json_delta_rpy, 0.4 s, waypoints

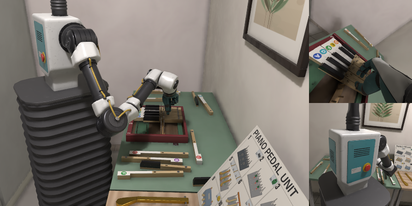R 397 -262 78, 9 -3 -100, 62 78 3, 18, tips 15 30 124, 24 63 125, 6 63 126, -10 40 65, -22 40 58. Base. Camera -349 -1190 665, 53 74 -42, 82 -57 2

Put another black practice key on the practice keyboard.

{"arm": {"position": {"x": 14.3, "y": -50.6, "z": 15.4}, "rotation": {"roll": 1.9, "pitch": 0.3, "yaw": -20.8}, "grip": 0.20, "thumb": {"thumb_x": 0.1, "thumb_y": -1.1, "thumb_z": 0.0}, "index": {"index_x": 0.0, "index_y": 0.9, "index_z": 0.0}, "middle": {"middle_x": 0.0, "middle_y": 1.1, "middle_z": 0.0}, "ring": {"ring_x": 0.0, "ring_y": 0.0, "ring_z": 0.1}, "little": {"little_x": 1.0, "little_y": 0.0, "little_z": 0.9}}, "base": {"forward": -0.1, "left": -0.2, "turn_left": 0.0}}
